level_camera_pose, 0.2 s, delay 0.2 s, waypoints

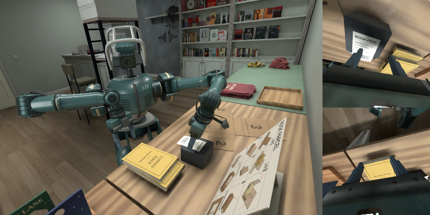R -196 427 604, 13 99 -10, 61 0 79, 75. L 105 431 562, -26 96 14, -51 -2 -86, 75. Base. Camera 546, -3 42 91, 100 8 0
R451607401513599490561500579075 L526608390474596514449498414075 B500500500

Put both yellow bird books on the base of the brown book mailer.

R451609401514599490561499579076 L516609368482598511443499418075
